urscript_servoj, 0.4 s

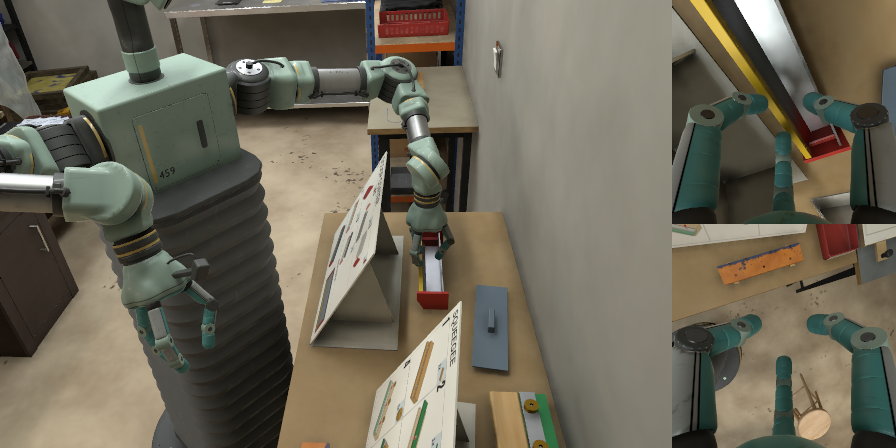R joints 127 48 -125 123 -120 77 -34, 506 -246 333, 42 -3 -91, -7 -100 0, 49, tips 0 -33 147, 28 17 147, -28 16 146. L joints 70 70 -96 106 -127 79 59, 405 412 74, 2 -1 -100, 74 67 0, 41, tips 0 29 146, 22 -13 146, -27 -16 146. Torso joints 490. Base. Camera 1077 -428 909, -63 53 -56, 68 73 -7
servoj([2.2225, 0.8303, -2.1835, 2.1389, -2.0878, 1.3453, -0.5868]) # right
rq_move(166) # right
set_thumb([0.000, -0.033, 0.147]) # right
set_index([0.028, 0.017, 0.147]) # right
set_middle([-0.028, 0.016, 0.146]) # right
servoj([1.2274, 1.2303, -1.6807, 1.8526, -2.2096, 1.3809, 1.0246]) # left
rq_move(181) # left
set_thumb([0.000, 0.029, 0.146]) # left
set_index([0.022, -0.013, 0.146]) # left
set_middle([-0.027, -0.016, 0.146]) # left
set_torso([0.490])
set_base([0.000, 0.000, 0.0000])

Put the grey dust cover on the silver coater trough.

servoj([2.2211, 0.8312, -2.1842, 2.1406, -2.0904, 1.3442, -0.5844]) # right
rq_move(167) # right
set_middle([-0.027, 0.017, 0.147]) # right
servoj([1.3108, 0.9779, -1.6620, 1.4556, -2.0645, 1.4102, 0.7455]) # left
rq_move(179) # left
set_thumb([0.000, 0.029, 0.147]) # left
set_index([0.025, -0.015, 0.147]) # left
set_middle([-0.026, -0.015, 0.147]) # left
set_torso([0.491])
set_base([0.000, 0.000, -0.0001])
